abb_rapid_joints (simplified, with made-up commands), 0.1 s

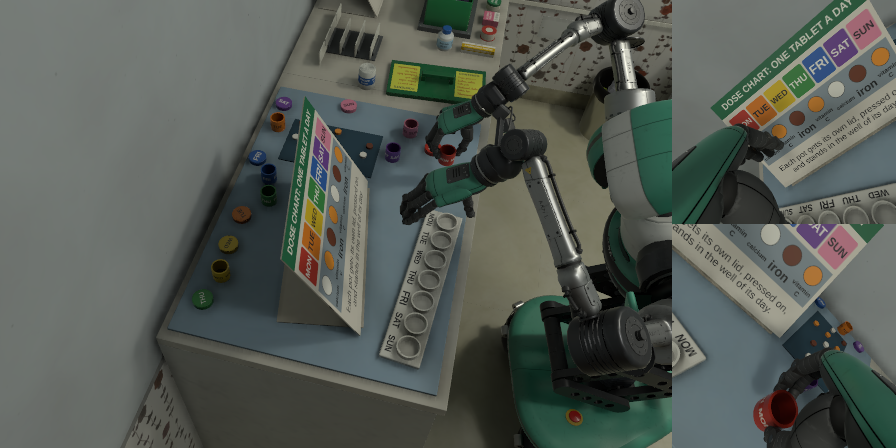R joints 15 123 24 127 97 -56 50, 519 -233 105, -1 -1 -100, 100 6 -1, 30, tips 15 25 124, 24 71 125, 6 70 125, -10 43 56, -22 42 51. L joints 143 32 -79 89 85 -98 56, 580 81 269, 0 0 -100, -100 0 0, 96, tips 15 12 123, 21 -106 124, 4 -106 125, -13 -107 122, -28 -104 102. Torso joints 77. Base. Camera 750 816 1172, 1 -61 -79, -100 -6 2
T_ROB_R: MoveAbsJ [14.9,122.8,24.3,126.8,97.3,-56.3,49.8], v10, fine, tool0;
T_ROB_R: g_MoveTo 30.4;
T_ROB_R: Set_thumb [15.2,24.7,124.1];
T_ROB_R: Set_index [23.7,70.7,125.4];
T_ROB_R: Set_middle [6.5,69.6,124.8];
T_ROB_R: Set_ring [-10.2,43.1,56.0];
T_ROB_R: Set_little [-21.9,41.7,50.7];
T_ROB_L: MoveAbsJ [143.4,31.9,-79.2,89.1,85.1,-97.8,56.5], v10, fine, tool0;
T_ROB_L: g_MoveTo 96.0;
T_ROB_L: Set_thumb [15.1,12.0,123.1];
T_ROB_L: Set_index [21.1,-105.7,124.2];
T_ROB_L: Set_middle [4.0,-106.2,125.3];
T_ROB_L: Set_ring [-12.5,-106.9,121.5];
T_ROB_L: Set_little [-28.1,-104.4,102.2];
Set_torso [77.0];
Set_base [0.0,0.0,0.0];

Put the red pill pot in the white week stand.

T_ROB_R: MoveAbsJ [8.5,128.7,31.7,126.8,100.7,-51.1,50.0], v300, fine, tool0;
T_ROB_R: g_MoveTo 15.2;
T_ROB_R: Set_thumb [16.2,37.7,121.1];
T_ROB_R: Set_index [22.6,61.7,123.4];
T_ROB_R: Set_middle [6.5,64.6,122.8];
T_ROB_R: Set_ring [-10.3,43.4,56.0];
T_ROB_R: Set_little [-21.3,41.3,50.8];
